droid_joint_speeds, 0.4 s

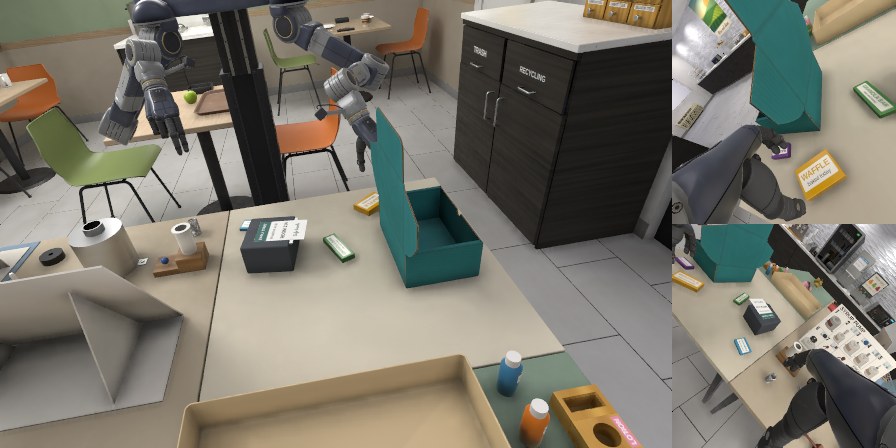R joints 42 52 -56 118 40 -101 27, 462 -150 997, 0 -1 -100, 96 27 0, 96, tips 15 -12 123, 23 106 124, 6 106 125, -10 40 66, -21 39 60. L joints 54 60 -78 83 26 -77 60, 589 343 878, 1 1 -100, -83 -55 -2, 74, tips 15 -2 125, 24 -91 126, 6 -91 125, -10 -40 66, -21 -39 60. Torso joints 571. Base. Camera 1502 144 1363, -82 7 -57, 16 98 -11

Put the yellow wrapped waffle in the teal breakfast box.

[0.00, 0.00, 0.00, 0.00, 0.00, 0.00, 0.00, 0.00, 0.000, 0.000, 0.000, 0.000, 0.000, 0.000, 0.000, 0.000, 0.000, 0.000, 0.000, 0.000, 0.000, 0.000, 0.000, -0.05, -0.02, 0.00, -0.06, -0.04, -0.01, 0.06, 0.23, 0.000, 0.000, 0.000, 0.000, 0.000, 0.000, 0.000, 0.000, 0.000, 0.000, 0.000, 0.000, 0.000, 0.000, 0.000, 0.000, 0.000, 0.000, 0.000]
